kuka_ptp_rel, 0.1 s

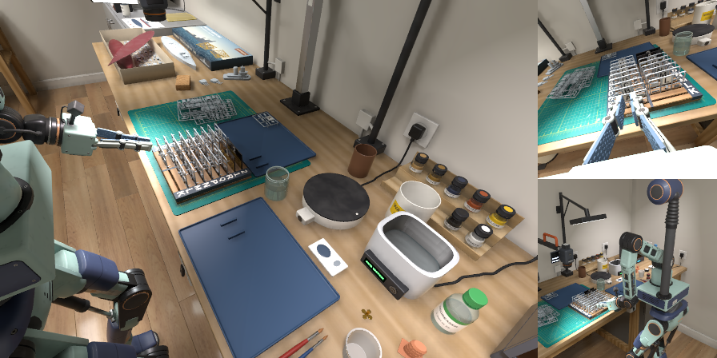R joints -90 54 -1 136 83 -62 12, 287 289 880, 88 1 -47, 1 -100 -1, 14. Torso joints 401. Base. Camera 249 -408 1338, 41 60 -68, 85 -52 6

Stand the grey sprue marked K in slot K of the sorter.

; hold
